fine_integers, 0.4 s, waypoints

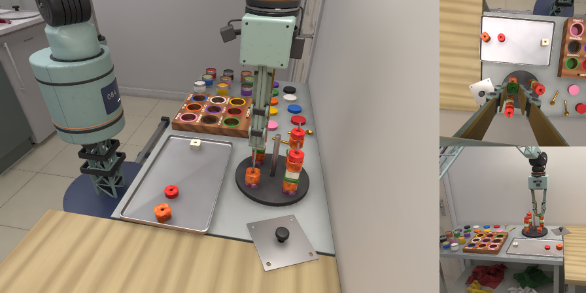R 763 -462 1031, 0 0 -100, 8 100 0, 32. Camera 768 -981 1365, -14 79 -59, 98 18 1
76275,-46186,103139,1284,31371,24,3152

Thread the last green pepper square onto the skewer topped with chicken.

76285,-46201,95783,1283,31368,29,2956
